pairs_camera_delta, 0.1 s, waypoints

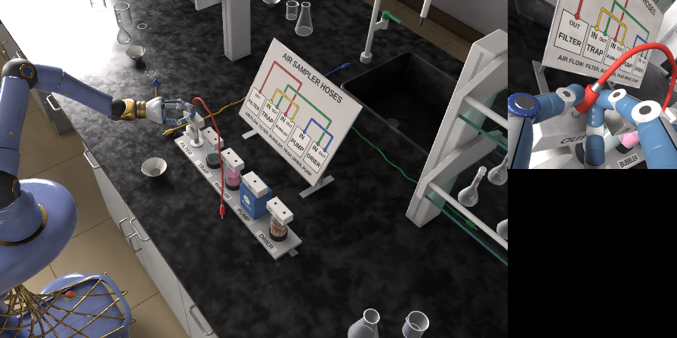R -216 -199 1702, 100 1 8, 6 70 -71, 10, tips 0 -17 147, 6 9 148, -8 8 148. Base. Camera 2152, 0 -66 -76

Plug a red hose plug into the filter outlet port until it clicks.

position x=+2 y=+5 z=+4 rotation rx=-0.2 ry=-3.9 rz=+3.4 grip=-10 thumb thumb_x=+0 thumb_y=+23 thumb_z=-13 index index_x=-8 index_y=-22 index_z=-10 middle middle_x=+3 middle_y=-13 middle_z=-4 | base forward=+0 left=+0 turn_left=+0.0
